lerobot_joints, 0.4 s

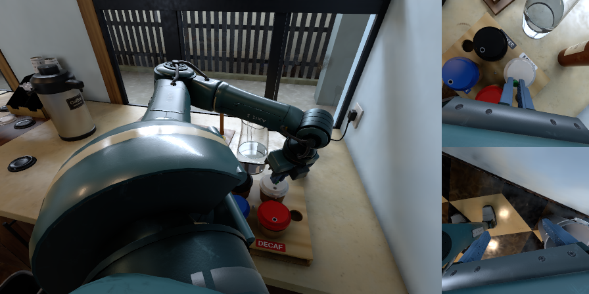R joints 3 37 -87 50 -160 14 -113, 91 -360 488, 0 -1 -100, 2 -100 1, 110. L joints 100 81 -110 124 -108 95 135, 345 413 1012, 0 34 -94, 100 2 0, 11. Torso joints 475. Base. Head 70 36. Camera 59 82 1418, 28 76 -59, 94 -34 0
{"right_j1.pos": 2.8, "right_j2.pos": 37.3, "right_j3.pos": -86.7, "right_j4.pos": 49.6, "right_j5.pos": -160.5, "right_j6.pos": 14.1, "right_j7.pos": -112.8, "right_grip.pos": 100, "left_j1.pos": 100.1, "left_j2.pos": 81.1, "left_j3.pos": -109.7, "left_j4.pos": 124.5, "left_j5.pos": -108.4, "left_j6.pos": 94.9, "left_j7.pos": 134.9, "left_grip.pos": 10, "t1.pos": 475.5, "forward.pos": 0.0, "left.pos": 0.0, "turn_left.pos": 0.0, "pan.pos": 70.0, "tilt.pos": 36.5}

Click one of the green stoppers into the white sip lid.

{"right_j1.pos": 2.8, "right_j2.pos": 37.3, "right_j3.pos": -86.7, "right_j4.pos": 49.7, "right_j5.pos": -160.5, "right_j6.pos": 14.2, "right_j7.pos": -112.8, "right_grip.pos": 100, "left_j1.pos": 96.2, "left_j2.pos": 80.2, "left_j3.pos": -111.5, "left_j4.pos": 123.3, "left_j5.pos": -111.8, "left_j6.pos": 90.5, "left_j7.pos": 136.3, "left_grip.pos": 7, "t1.pos": 475.5, "forward.pos": 0.1, "left.pos": 0.0, "turn_left.pos": 0.0, "pan.pos": 70.0, "tilt.pos": 36.5}
